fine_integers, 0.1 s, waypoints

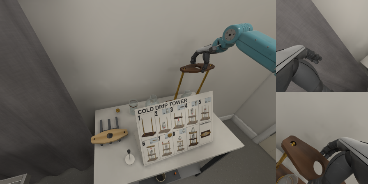R 611 -490 334, 0 0 -100, 100 0 0, 66, tips 15 6 124, 24 87 125, 6 87 125. L 449 310 684, 0 0 -100, -100 0 0, 96, tips 15 12 123, 21 -106 124, 4 -106 125. Base. Head -15 42. Camera 148 -22 653, 72 -19 -67, -26 -97 0
61122,-48993,33396,22163,22253,19,6632,1487,561,12438,2356,8689,12519,602,8696,12532,44875,31040,68365,22198,-22195,-28,9600,1517,1197,12310,2120,-10566,12424,411,-10619,12530,0,0,0,-2595,7308

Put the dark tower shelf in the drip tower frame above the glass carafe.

61099,-48976,32654,22164,22256,20,5133,1610,3087,12228,2287,7517,12524,559,7526,12408,44781,31109,68292,22215,-22215,-2,9600,1517,1197,12310,2120,-10566,12424,411,-10619,12530,-6,1,-1,-2571,7302
